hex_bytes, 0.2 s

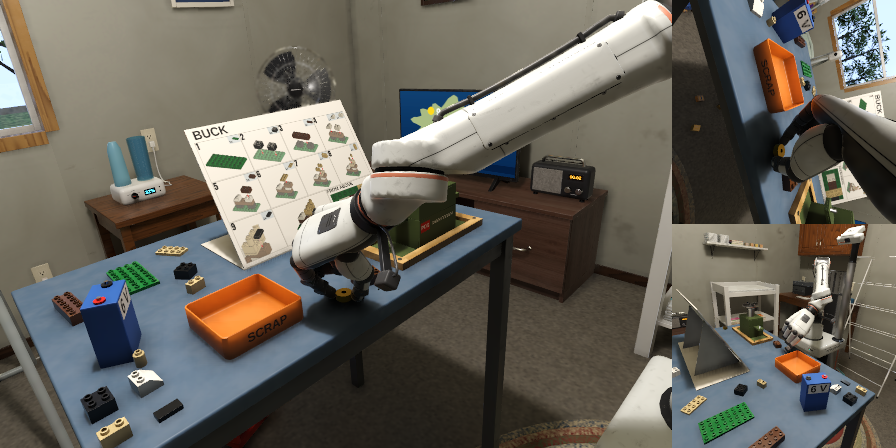R -22 377 637, 15 87 47, -95 0 31, 12, tips 21 43 177, 22 89 178, 10 64 89, -14 61 79, -31 59 72. Base. Camera 398, -3 37 93, 100 9 0

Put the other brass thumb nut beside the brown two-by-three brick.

7F48017E9800800800E557FD7E37F87FE81B7F9800800800800800800800800800800800800
